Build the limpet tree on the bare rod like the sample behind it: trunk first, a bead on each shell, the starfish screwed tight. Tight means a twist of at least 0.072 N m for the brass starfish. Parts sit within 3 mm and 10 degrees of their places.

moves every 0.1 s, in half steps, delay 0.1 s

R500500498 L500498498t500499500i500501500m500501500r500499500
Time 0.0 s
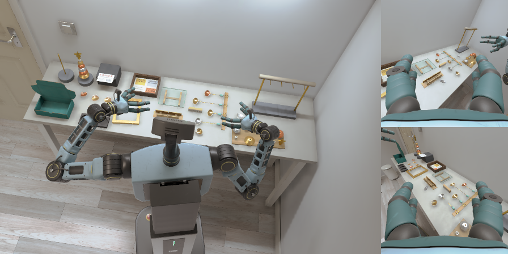C557 R577833483435534569573500569112t519434631i519566631m481566631r481434631e596878406 L463823493580523556560478423112t519566631i519434631m481434631r481566631e382847406

L500492498t500488500i500512500m500512500r500488500
L500482498r500488500
L501474496t500489500i500511500m500511500r500489500
L501470496t500489500i500511500m500511500r500489500
L501476496t500489500i500511500m500511500r500489500
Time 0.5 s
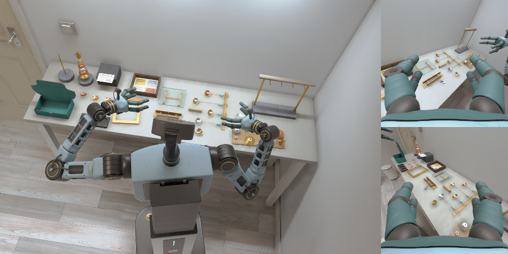C557 R577833483436534569573500568112t519434631i519566631m481566631r481434631e596878406 L464820493580523556560478423088t519551631i519447631m481447631r481553631e381845407

L500484498t500489500i500511500m500511500r500489500
Lt500489500i500511500m500511500r500489500
Lt500489500i500511500m500511500r500489500
Lt500489500i500511500m500511500r500489500
Lt500488500i500511500m500511500r500489500
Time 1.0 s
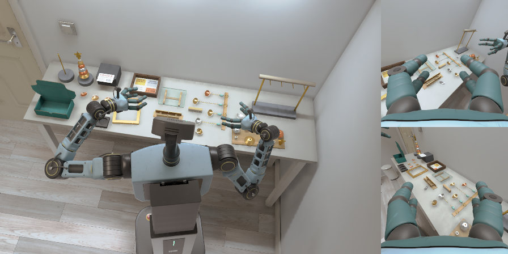C557 R577833483436534569573500568112t519434631i519566631m481566631r481434631e596878406 L464818493580523556560478423057t519535631i519462632m481462632r481538632e381844408

Lt500488500i500512500m500512500r500488500
Lt500494500i500512500m500512500r500488500
Lt500495499i500506499m500506499r500494499
L499498496i500502499
Lt500494499i500506498m500506498r500494498
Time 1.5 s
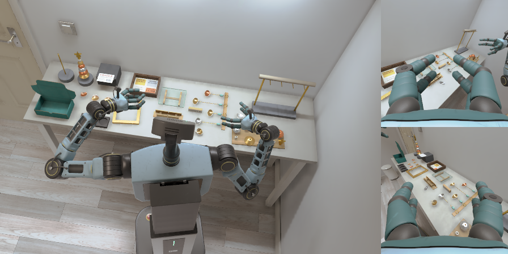C557 R577833483436534569573500568112t519434631i519566631m481566631r481434631e596878406 L464818493580523556560478423031t519523631i519476631m481476631r481524631e381844408

Lt500499500i500501500m500501500r500499500
Lt500497499i500507498m500507498r500493498
Lt500502501i500500501m500500501r500500501
hold
Lt500502501
hold
L502496498497500495500
L506490499491500484500
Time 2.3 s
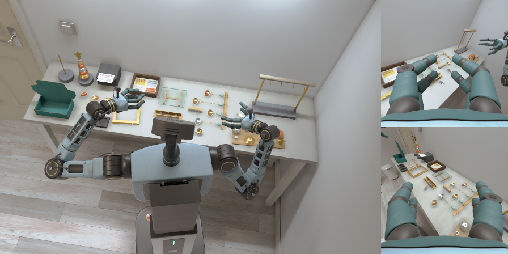C557 R577833483436534569573500568112t519434631i519566631m481566631r481434631e596878406 L463818493580523556560478423027t519521631i519478631m481479631r481521631e381844408

L509480504482498468500
L513468509469498449500
L516454513455498430500
L517442520440502411500e517526526
L515432525427506394500
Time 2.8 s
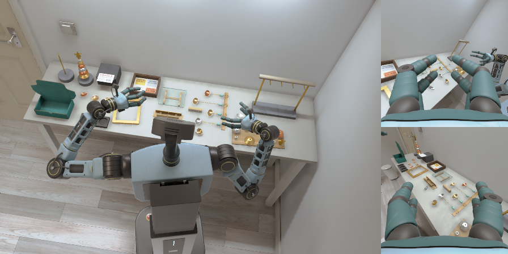C557 R577833483436534569573500568112t519434631i519566631m481566631r481434631e596878406 L465814494583512555553454429027t519521631i519478631m481478631r481521631e383847410

L512426533412512377500
L506422542398520364500
L499422555387532351500
L495428568376544341500
L492440580368556333500e556544566
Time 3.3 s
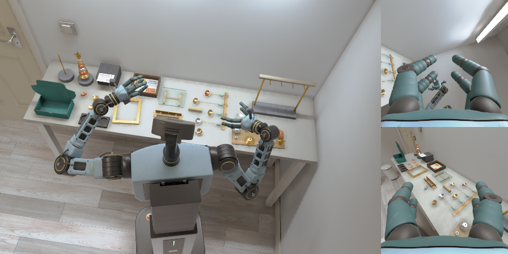C557 R577833483436534569573500568112t519434631i519566631m481566631r481434631e596877406 L467799501582474552486405473027t519521631i519478631m481479631r481521631e388853418

L496458593362568330500e563540572
L504480603359578325500
L521504610358584323500e573528576
L541530614357588325500e575518576
L566554611359586327500e577510574
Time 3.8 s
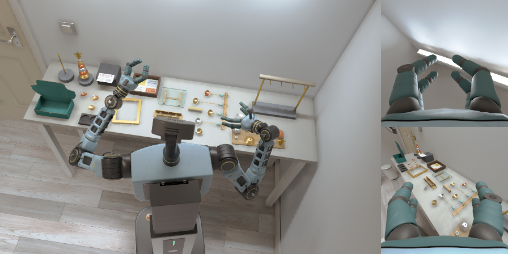C557 R577833483436534569573500568112t519434631i519566631m481566631r481434631e596878406 L467790520555444562421490561027t519521631i519478631m481479631r481521631e400861432

L590574601362582332500e579502573
L614592586363574338500e580494571
L630604566367566347500e577488566
L642610546371554360500e575482562
L646620527374542373500e573480555
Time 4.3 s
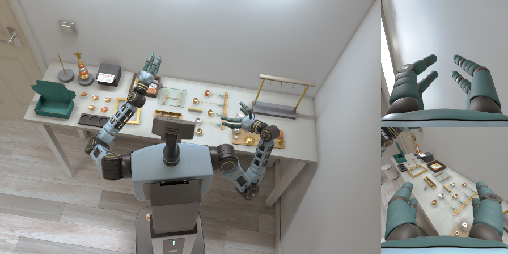C557 R577833483436534569573500568112t519434631i519566631m481566631r481434631e596878406 L486806541538465586524593527027t519521631i519478631m481479631r481521631e419862448

L641656507367526388500e571484545
L631692487360512403500e565490531
L618710462359500421500e561494522
L599698442369492440500e554496517
L581670430388488458500e546496513
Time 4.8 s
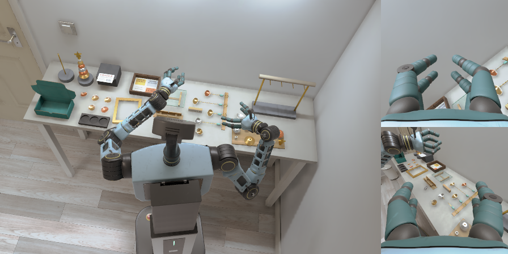C557 R577833483436534569573500568112t519434631i519566631m481566631r481434631e596878406 L510836543542512590576549458027t519521631i519478631m481479631r481521631e429861453

L561632430412486472500e537496511
L542594441434488483500e527496507
L524556460459492490500e517496505
L511528478476496495500
hold
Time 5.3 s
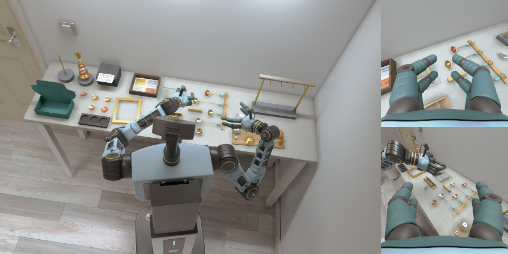C557 R577833483436534569573500568112t519434631i519566631m481566631r481434631e596878406 L522863531542552574586503449027t519521631i519478631m481479631r481521631e436860455

hold
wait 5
L496498497
hold
hold
hold
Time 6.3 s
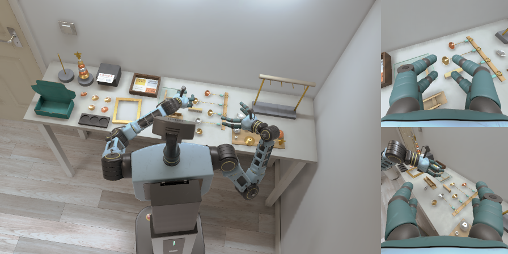C557 R577833483435534569573500568112t519434631i519566631m481566631r481434631e596878406 L522865530542556572586500450027t519521631i519478631m481479631r481521631e436860455

B500500499
B500499493
B501498482
B501497470
B501496459
B501495449
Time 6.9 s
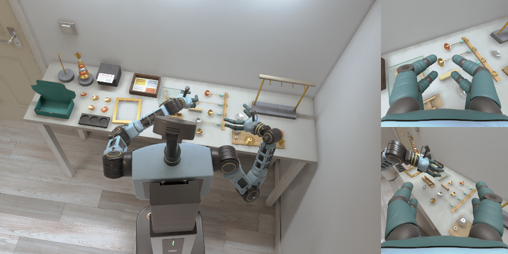C557 R584833479440534573577500564112t519434631i519566631m481566631r481434631e598878399 L532865529546556569583500444027t519521631i519478631m481479631r481521631e443860461

B501494440
B501493433
B502492428
B502492424
B502491421
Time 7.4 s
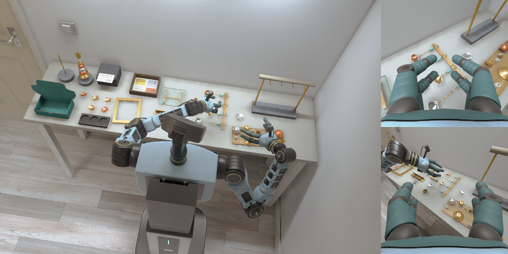C557 R604833461457534584589500546112t519434631i519566631m481566631r481434631e601878381 L564865521560556558569500428027t519521631i519478631m481479631r481521631e461860472

B502491420
B502492421
B501492424
B501492428
B502493434
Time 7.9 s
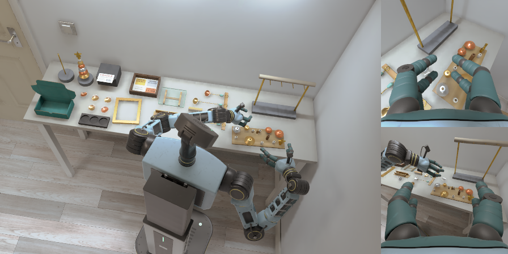C557 R625833431483534593598500518112t519434631i519566631m481566631r481434631e598878355 L604865500574556538546500411027t519521631i519478631m481479631r481521631e491860483

B502494442
R496498501 B501495451
B501496461
B501497472
B500498483
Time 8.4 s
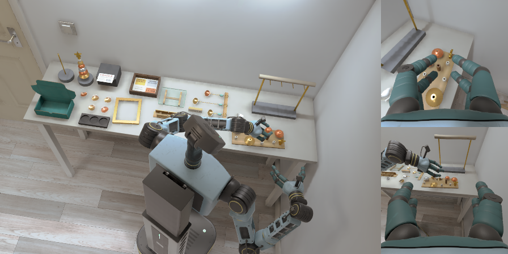C557 R633833407502534594600500498112t519434631i519566631m481566631r481434631e592878338 L627865478580556522527500404027t519521631i519478631m481479631r481521631e513860485

hold
hold
hold
hold
hold
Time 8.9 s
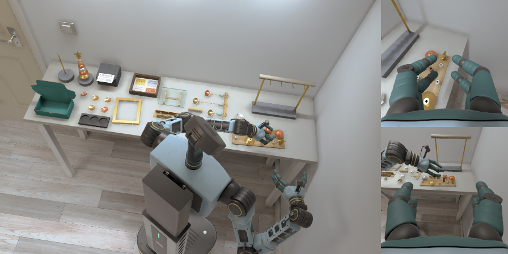C557 R634833403505534594600500495112t519434631i519566631m481566631r481434631e591878336 L629865475581556520524500403027t519521631i519478631m481479631r481521631e516860485

L504506509500498500500
L510514522500496500500
L521530541500492500500
L528546554500490498500
L531556559500490498500
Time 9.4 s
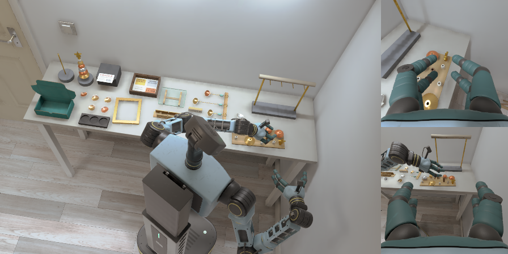C557 R634833403505534594600500495112t519434631i519566631m481566631r481434631e591878336 L631867478580556521526500403027t519521631i519478631m481479631r481521631e517860484

L528560554500492498500
L522554545
L516546534500496500500e507498495
L508530522
hold
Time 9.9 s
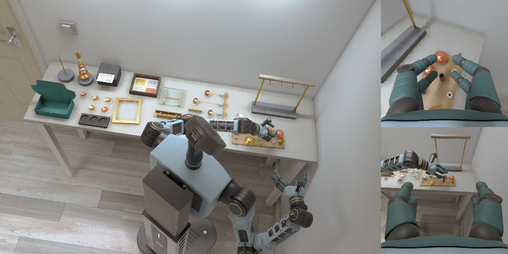C557 R634833403505534594600500495112t519434631i519566631m481566631r481434631e591878336 L637877488579555525530500405027t519521631i519478631m481479631r481521631e518861482

hold
hold
hold
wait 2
L498510498502500498500
L498520498
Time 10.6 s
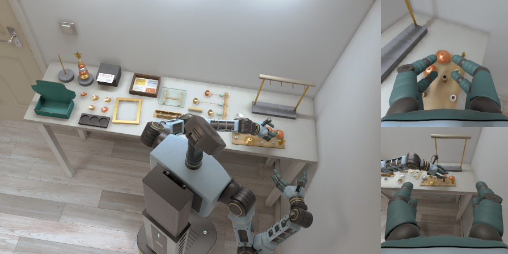C557 R634833403505534594600500495112t519434631i519566631m481566631r481434631e591878336 L638880489579556526531500405027t519521631i519478631m481479631r481521631e518860482

L498528498
L498530498
L498530500
L498526500
L498516500
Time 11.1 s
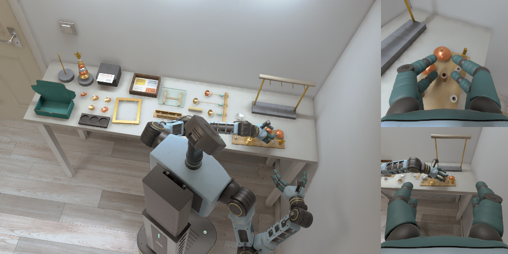C557 R634833403505534594600500495112t519434631i519566631m481566631r481434631e591878336 L638885489579555526531500405027t519521631i519478631m481479631r481521631e518862481

hold
hold
Lt500494500i500505500m500505500r500495500
hold
Lt500494500i500506500m500505500r500494500
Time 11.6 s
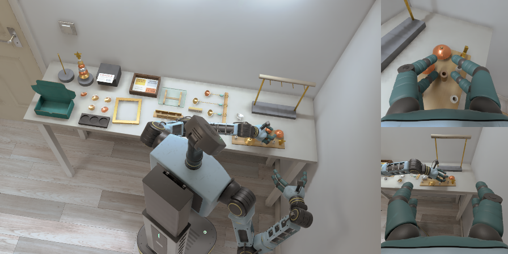C557 R634833403505534594600500495112t519434631i519566631m481566631r481434631e591878336 L638887489579555526531500405020t519517631i519481631m481482631r481518631e518863480

Lt500498499i500503499m500503499r500497499
Lt500494498i500509497m500509497r500491497
Lt500497499i500504499m500504499r500496499
Lt500494498i500508497m500508497r500492497
Lt500493497i500511496m500513495r500487495
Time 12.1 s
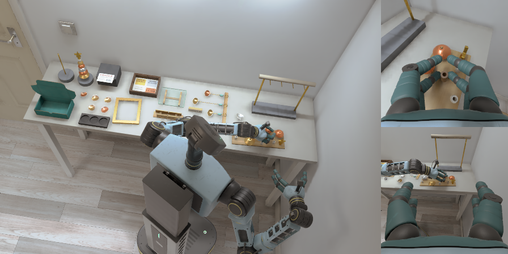C557 R634833403505534594600500495112t519434631i519566631m481566631r481434631e591878336 L638887489579555526531500405007t519512630i519488630m481486630r481514630e518863480

Lt500503502i500497502m500500501r500500501
Lt500506502r500501501
Lt500506502r500501501
Li500496501
hold
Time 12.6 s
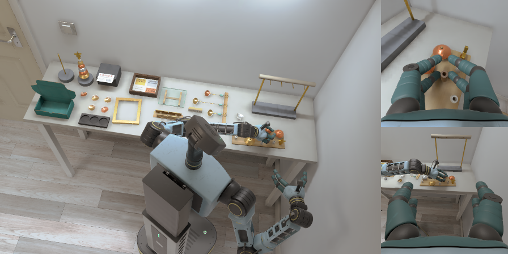C557 R634833403505534594600500495112t519434631i519566631m481566631r481434631e591878336 L638887489579555526531500405011t519514631i519487631m481485632r481515631e518863480

Li500501500m500502500r500499500
L498488502t500497499i500506498m500507498r500494498
L496474501t500493497i500512495m500512495r500488495
L491452502500502500500t500490496i500516493m500517492r500483492
L483432505500504500500e495478527
